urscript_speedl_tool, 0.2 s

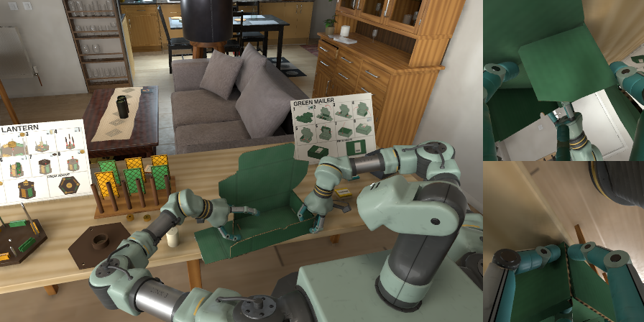R 250 778 753, -12 99 -2, -73 -10 -67, 10, tips 0 -13 143, 12 8 144, -11 7 143. L 13 743 753, 75 57 33, -38 -4 92, 111, tips 0 64 147, 55 -32 146, -54 -32 147. Base. Camera 1605, 1 56 83, 100 -1 0

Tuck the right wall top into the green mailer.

speedl(in_tool([0.008, -0.001, 0.027, -0.11, -0.20, -0.07]), a=5) # right
rq_move(255) # right
set_thumb([0.000, 0.000, 0.000]) # right
set_index([0.000, 0.000, 0.000]) # right
set_middle([0.000, 0.000, 0.000]) # right
speedl(in_tool([-0.002, -0.001, 0.001, 0.00, 0.00, 0.00]), a=5) # left
rq_move(24) # left
set_thumb([0.000, 0.000, 0.000]) # left
set_index([0.000, 0.000, 0.000]) # left
set_middle([0.000, 0.000, 0.000]) # left
set_base([0.000, 0.000, 0.00])
